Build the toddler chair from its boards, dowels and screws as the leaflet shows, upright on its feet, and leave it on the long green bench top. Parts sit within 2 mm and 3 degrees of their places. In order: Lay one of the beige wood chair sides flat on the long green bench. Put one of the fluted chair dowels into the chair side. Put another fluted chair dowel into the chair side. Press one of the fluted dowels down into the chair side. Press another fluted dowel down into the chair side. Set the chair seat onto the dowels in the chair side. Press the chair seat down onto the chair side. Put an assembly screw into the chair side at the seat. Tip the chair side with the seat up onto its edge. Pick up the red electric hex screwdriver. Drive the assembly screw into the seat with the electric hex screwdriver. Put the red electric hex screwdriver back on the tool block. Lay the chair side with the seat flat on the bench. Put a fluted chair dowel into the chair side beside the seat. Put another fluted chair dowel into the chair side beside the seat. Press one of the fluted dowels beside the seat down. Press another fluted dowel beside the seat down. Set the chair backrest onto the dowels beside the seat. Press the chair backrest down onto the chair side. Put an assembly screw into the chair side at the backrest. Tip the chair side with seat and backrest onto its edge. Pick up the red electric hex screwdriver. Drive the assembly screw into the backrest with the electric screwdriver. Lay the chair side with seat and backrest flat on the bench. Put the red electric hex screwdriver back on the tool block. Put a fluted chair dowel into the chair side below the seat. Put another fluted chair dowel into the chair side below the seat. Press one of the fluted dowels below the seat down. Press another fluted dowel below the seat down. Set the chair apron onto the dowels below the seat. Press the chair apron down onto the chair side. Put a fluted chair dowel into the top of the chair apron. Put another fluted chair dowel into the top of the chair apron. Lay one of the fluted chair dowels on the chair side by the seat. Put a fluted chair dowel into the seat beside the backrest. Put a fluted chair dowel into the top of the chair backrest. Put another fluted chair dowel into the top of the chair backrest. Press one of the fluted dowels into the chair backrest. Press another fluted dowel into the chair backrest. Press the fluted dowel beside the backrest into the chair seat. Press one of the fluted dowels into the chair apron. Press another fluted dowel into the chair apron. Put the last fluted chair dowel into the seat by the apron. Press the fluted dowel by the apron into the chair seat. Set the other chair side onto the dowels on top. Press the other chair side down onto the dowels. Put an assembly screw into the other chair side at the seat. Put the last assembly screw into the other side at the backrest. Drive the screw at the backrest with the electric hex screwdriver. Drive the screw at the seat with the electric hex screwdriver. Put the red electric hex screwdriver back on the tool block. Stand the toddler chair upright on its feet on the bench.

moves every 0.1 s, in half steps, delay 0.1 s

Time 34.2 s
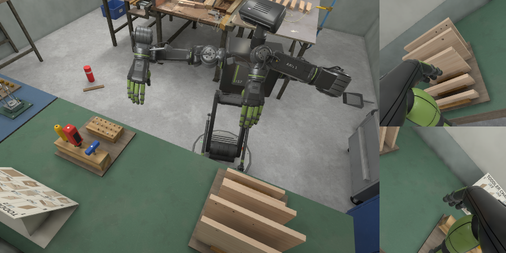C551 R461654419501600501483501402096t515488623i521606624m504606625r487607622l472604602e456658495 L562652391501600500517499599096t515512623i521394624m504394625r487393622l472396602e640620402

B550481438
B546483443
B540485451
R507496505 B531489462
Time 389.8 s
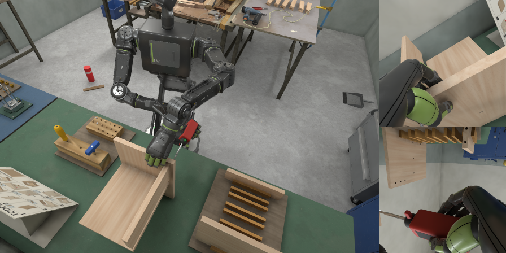C551 R507687389501436423579548461037t516518625i521570626m504570625r487569621l472568609e420696461 L475676351480598501540507591011t516466623i520440625m505440625r488439622l473439610e544637430

R498498495
hold
R495496496
hold
R495496496500502500500
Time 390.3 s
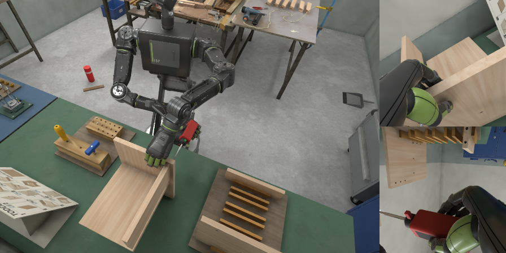C551 R507687389501436423579548461037t516518625i521570626m504570625r487569621l472568609e420696461 L475676351480598501540507591011t516466623i520440625m505440625r488439622l473439610e544637430

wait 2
R499498502t498518496i500489497r501498500
R501498507
R504496510
R507496514
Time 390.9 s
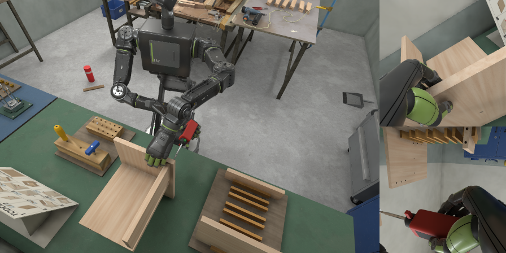C551 R507687389500436423578548460037t516518625i521570625m504570625r488569622l472568609e420696461 L475676351480598501540507591011t516466623i520440625m505440625r488439622l473439610e544637430

hold
hold
hold
hold
R502496501
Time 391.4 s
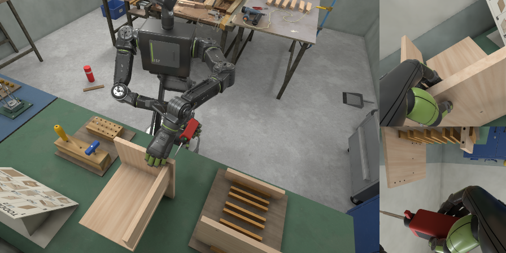C551 R508687391500436423578548460037t516518624i521570625m504570625r488569622l472568609e420696461 L475676351480598501540507591011t516466623i520440625m505440625r488439622l473439610e544637430

R504494501
hold
R503494499
R503494499
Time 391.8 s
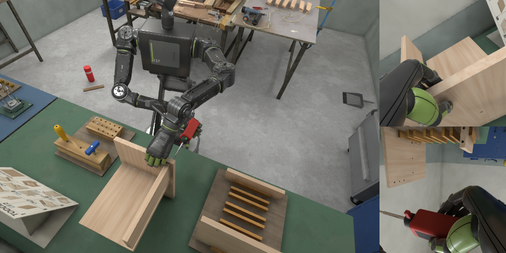C551 R508687391500436423578548460037t516518624i521570625m504570625r488569622l472568609e421696461 L475676351480598501540507591011t516466623i520440625m505440625r488439622l473439610e544637430

R502494501
R502496501
hold
hold
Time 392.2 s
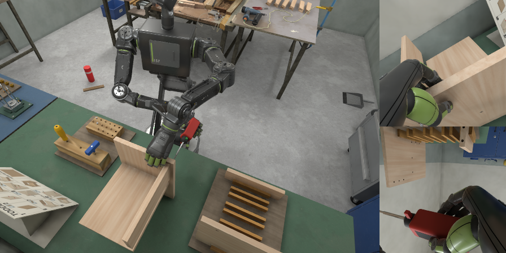C551 R509686391500436423578548460037t516518624i521570625m504570625r488569622l472568609e421696461 L475676351480598501540507591011t516466623i520440625m505440625r488439622l473439610e544637430

hold
R497498497
hold
R496498494
R496498494
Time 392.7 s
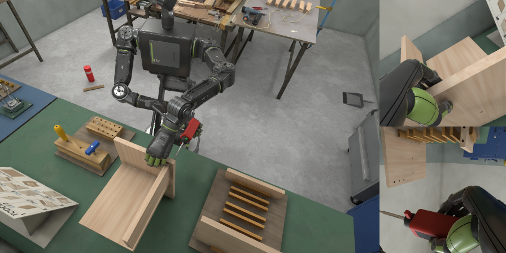C551 R509686390500436423578548460037t516518624i521570625m504570625r488569622l472568609e421696461 L475676351480598501540507591011t516466623i520440625m505440625r488439622l473439610e544637430

R496500494
R497500497
hold
R496496499
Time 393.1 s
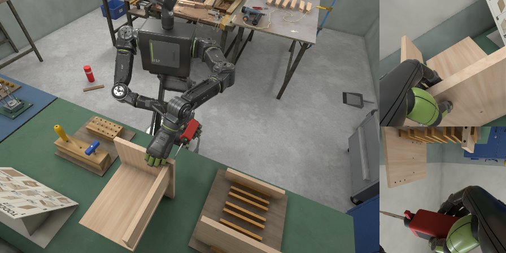C551 R508687389500436423578548460037t515518624i521570625m504570625r488569622l472568609e421696461 L475676351480598501540507591011t516466623i520440625m505440625r488439622l473439610e544637430

R497494497
R500494496
hold
R501498498
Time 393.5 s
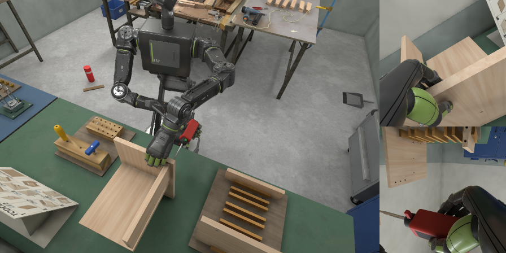C551 R508686389500436423578548460037t515518624i521570625m504570625r488569622l472568609e421696461 L475676351480598501540507591011t516466623i520440625m505440625r488439622l473439610e544637430

hold
R498498499
R496498499
R497498497
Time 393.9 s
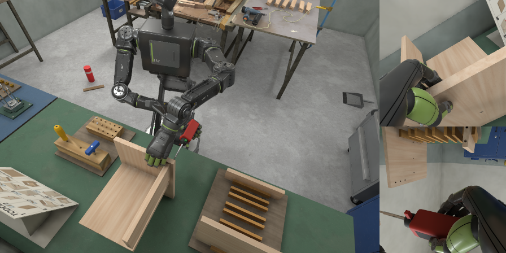C551 R508686389500436423578548460037t515518624i521570625m504570625r488569622l472568609e421696461 L475676351480598501540507591011t516466623i520440625m505440625r488439622l473439610e544637430

hold
hold
R498494495t498522495i500488497m500494498r500497499l501499500
R497494490t500534490i500482495m500491497r500495499l501498500
R496494488t501537488i500480494m500490497
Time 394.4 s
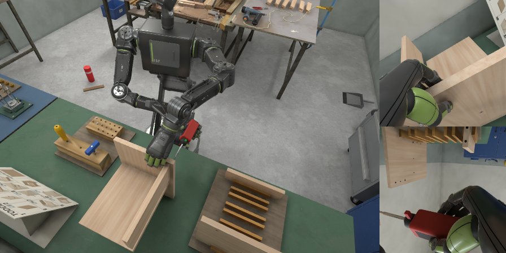C551 R508686388501436423578548461037t515518624i521570625m504570625r488569622l472568609e421696461 L475676351480598501540507591011t516466623i520440625m505440625r488439622l473439610e544637430

R494494489t502538488i499479494m501489497
R494494489
Rr500494498
R493496491
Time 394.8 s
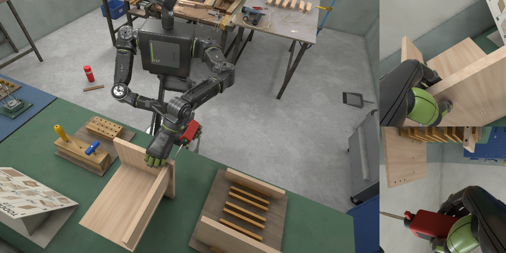C551 R508686388501436424579548461036t513518624i521569625m504569625r488569622l472569609e421695460 L475676351480598501540508591011t516465622i520439625m505439626r488439622l473439610e544637430

R491496490
Rt504539487i500481494m500490497r501495499
R491496490
R492496488
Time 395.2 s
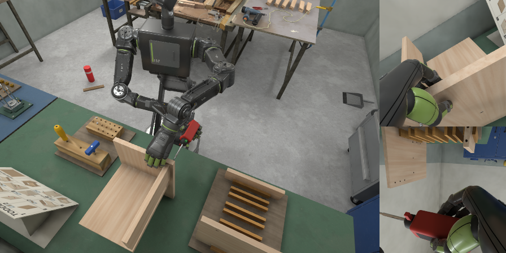C551 R508686387501436423578548461036t513518625i521568625m504569625r487569621l472569609e421695460 L475676351480598500540508591011t517465622i520439625m505439626r488438622l473438610e544637430

Rt505539487
hold
R489494489
Rt506539487l500497500
